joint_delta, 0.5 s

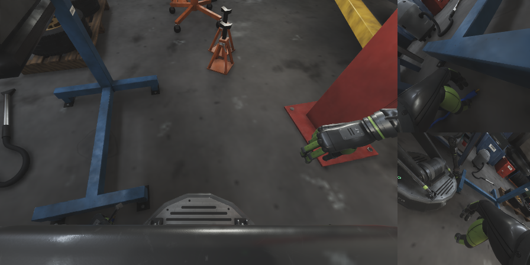R joints 42 96 -58 114 -54 65 96, 293 -354 527, 1 0 -100, -1 100 0, 40, tips 15 19 124, 24 75 126, 6 75 125, -10 40 66, -21 39 60. L joints -16 11 11 47 -53 -23 110, 162 456 39, 1 0 -100, -38 -93 0, 31, tips 15 -24 124, 24 -70 126, 6 -70 126, -10 -40 66, -21 -39 60. Torso joints 27. Base. Head 0 57. Camera 88 -1 982, 54 0 -84, 0 -100 0

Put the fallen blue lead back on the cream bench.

R500500500500500500500501t500499500i500500500m500500500r500500499l500500500 L546498502408389521606495t500498500i499502499m500501499r500500500l500500500 B500500500
